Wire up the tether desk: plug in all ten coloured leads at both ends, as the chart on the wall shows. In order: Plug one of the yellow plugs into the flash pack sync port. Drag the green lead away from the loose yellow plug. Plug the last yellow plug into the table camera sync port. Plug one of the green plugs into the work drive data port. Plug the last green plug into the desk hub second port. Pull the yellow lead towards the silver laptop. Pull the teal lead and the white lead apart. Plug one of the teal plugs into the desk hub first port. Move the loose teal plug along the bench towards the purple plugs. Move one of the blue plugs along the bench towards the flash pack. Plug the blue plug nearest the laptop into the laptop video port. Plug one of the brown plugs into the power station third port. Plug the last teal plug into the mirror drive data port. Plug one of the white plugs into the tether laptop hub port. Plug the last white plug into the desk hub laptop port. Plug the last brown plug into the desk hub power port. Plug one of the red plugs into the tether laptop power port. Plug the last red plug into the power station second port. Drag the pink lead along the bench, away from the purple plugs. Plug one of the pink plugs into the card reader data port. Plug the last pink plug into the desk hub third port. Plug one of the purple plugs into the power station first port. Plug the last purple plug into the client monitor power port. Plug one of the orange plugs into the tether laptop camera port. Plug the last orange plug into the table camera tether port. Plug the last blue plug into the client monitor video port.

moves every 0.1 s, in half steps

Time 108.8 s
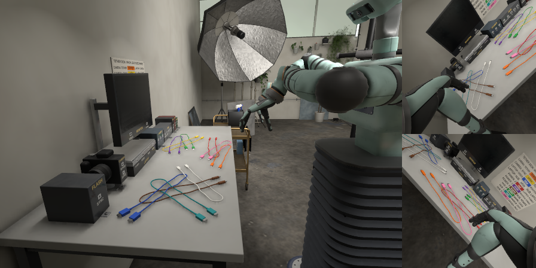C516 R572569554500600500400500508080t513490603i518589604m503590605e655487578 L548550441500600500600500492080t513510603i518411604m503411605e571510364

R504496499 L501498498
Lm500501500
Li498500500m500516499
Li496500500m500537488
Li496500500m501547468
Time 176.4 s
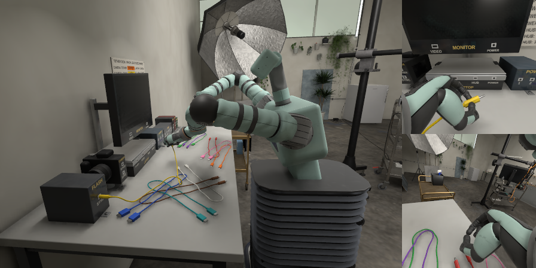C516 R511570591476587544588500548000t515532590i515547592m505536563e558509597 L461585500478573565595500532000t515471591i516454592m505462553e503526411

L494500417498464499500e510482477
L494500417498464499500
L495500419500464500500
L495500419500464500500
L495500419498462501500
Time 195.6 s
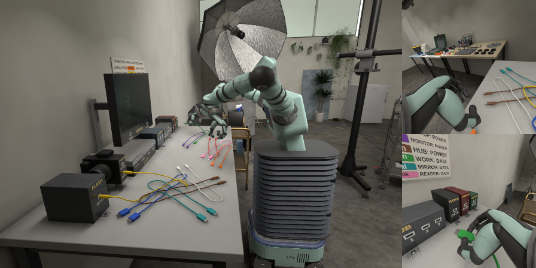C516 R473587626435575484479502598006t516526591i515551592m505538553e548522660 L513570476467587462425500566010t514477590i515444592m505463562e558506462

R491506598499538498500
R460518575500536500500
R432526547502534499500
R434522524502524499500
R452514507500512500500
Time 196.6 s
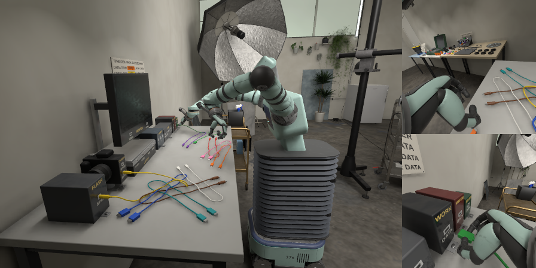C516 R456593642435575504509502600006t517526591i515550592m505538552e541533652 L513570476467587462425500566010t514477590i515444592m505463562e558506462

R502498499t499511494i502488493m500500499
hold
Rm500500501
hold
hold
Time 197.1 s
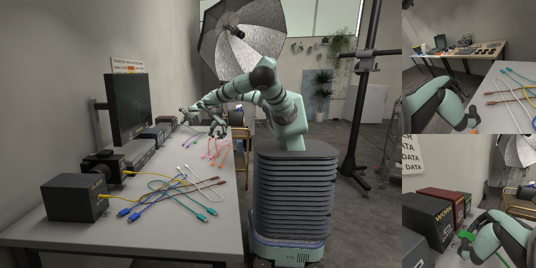C516 R456594642434575504509502600006t516525591i515550592m505538552e541533652 L513570476467587462425500566010t514477590i515444592m505463562e558506462

R494496502502496499500
R488496501504494499500
R486498502504494499500
R488498501504494499500
R490496501
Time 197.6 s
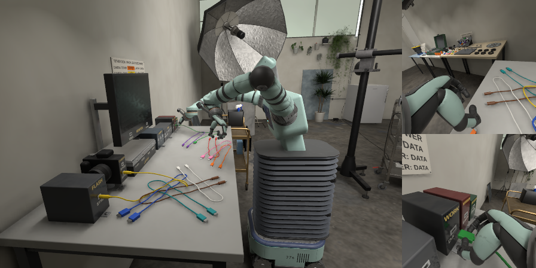C516 R452594642435576504504499600006t516525591i515550592m505538552e540534650 L513570476467587462425500566010t514477590i515444592m505463562e558506462

R494496502501498502500
R496496501
R494496502498500501500
R494496502498504501500
R492496500498504501500t502513494i503487492
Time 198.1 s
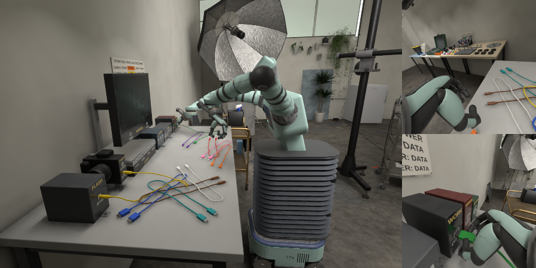C516 R450593642435576504505500600006t514526590i515551592m505538552e540536649 L514570476467587462425500566010t514477590i515444592m505463562e558506462

R494498500498502501500t503515493i503485490
Rt505517491i504483488
Rt505519489i505481486
Rt505522488i505479484
Rt506524486i506477482
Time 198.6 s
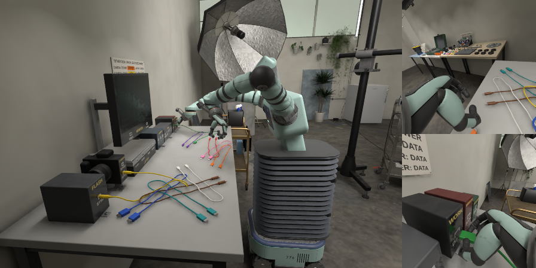C516 R450593642435576504506500600006t513526590i515551592m505538552e539536649 L514570476467587462425500566010t514477590i515444592m505463562e558506462

hold
hold
hold
hold
hold
R504496499
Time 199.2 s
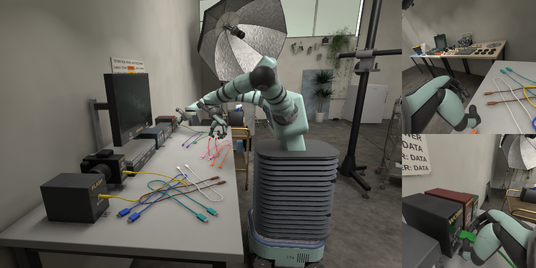C516 R450593642435576503506500600006t514526590i515551592m505538552e539536649 L514570476467587462425500566010t514477590i515444592m505463562e558506462

R514496498
R520498499
R523496500t502523486i505480484
R517494502t502519490i504483488m500500499
Rt501514493i503486491
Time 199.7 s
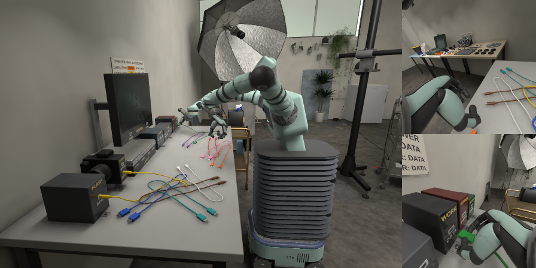C516 R454593642435575503506500600006t517525591i515550592m505538552e541534651 L514570476467587462425500566010t514477590i515444592m505463562e558506462

Rt501511495i502489493
R502498499
Rm500500501
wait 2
R504496501
hold
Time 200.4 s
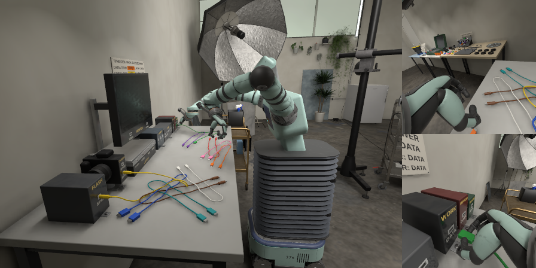C516 R454593641435576504506500600006t517525591i515550592m505538552e541534651 L513570476467587462425500566010t514477590i515444592m505463562e558506462

hold
R499498502501496502500
R495498503502492506500
R495498503500492508500e500500500
R495498503500492506500
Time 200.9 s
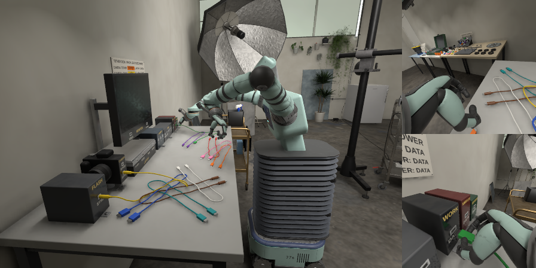C516 R452594642432573500501500600006t517525591i515550592m505538552e541533652 L513570476467587462425500566010t514477590i515444592m505463562e558506462

R495496503501494504500
R497498503
R494498502
R492496502498502501500
R494496502498504501500
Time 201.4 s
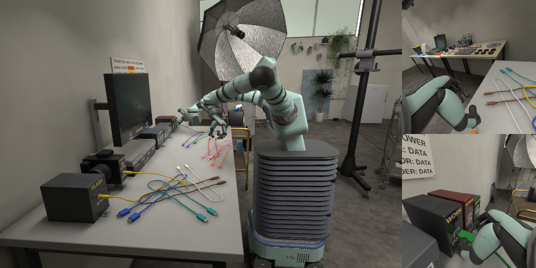C516 R450594642431572500500500600006t517525591i515550591m505538552e541534652 L514570476467587462425500566010t514477590i515444592m505463562e558506462

R494496500498504501500t501513494i503488493
R494496500t501516492i503486491
Rt502518490i504484489
Rt502520489i504482487
Rt502522487i505480485
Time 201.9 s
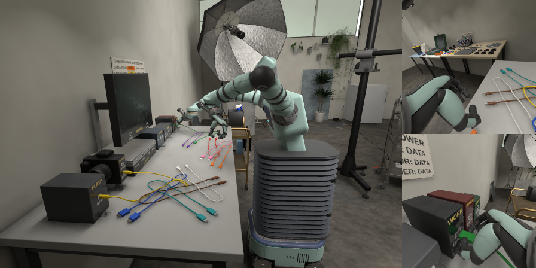C516 R450593642431572500501501600006t516525591i515550591m505538552e540535651 L514570476467587462425500566010t514477590i515444592m505463562e558506462

R498498501t503524485i506479483
hold
hold
hold
hold
hold
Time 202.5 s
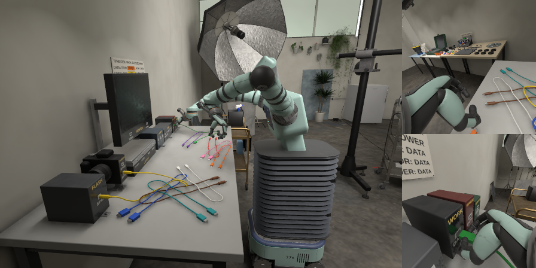C516 R450593642431572500501501600006t517526591i515550591m505538552e540535651 L514570476467587462425500566010t514477590i515444592m505463562e558506462

R496498501498502501500
R492498500498504501500
R490498501498504501500
R488498501498504501500
R485500500498504501500
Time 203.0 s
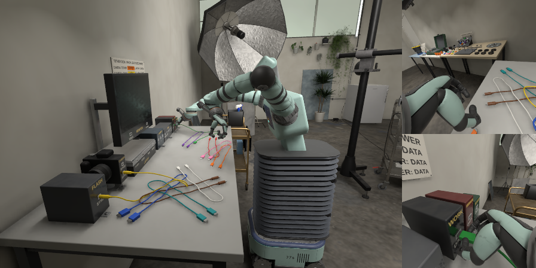C516 R449593642430572502505503600006t515526591i515550591m505538552e540536649 L514570476467587462425500566010t514477590i515444592m505463562e558506462

R485500500
R485498500t503524485i505478484
R486498502
hold
hold
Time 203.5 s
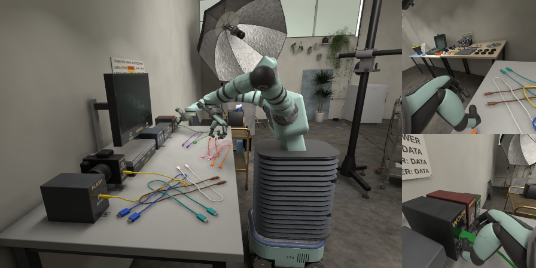C516 R448593642430572502506503600006t515526591i515550592m505538552e539537648 L514570476467587462425500566010t514477590i515444592m505463562e558506462

R496498499t502519489i504482488 L499504521498496501500t500503500i500497500
R498498501t500507497i501493497 L499510544497492503500
R500498500t500499500i500501500 L497516565493486506500t500503500
R502498499t500498500 L497522582493480506500
R502498501t500497500i500502500 L498524592493480506500
